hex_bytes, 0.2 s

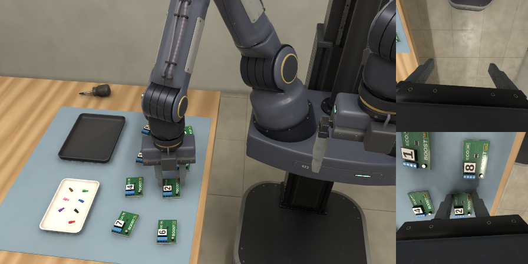R -64 678 593, 0 100 0, 100 0 6, 39. L 240 437 403, 0 100 0, 98 0 -21, 110. Camera 692, 0 67 74, 100 0 0

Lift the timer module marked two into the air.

800800800800800800C7B800800800800800800000
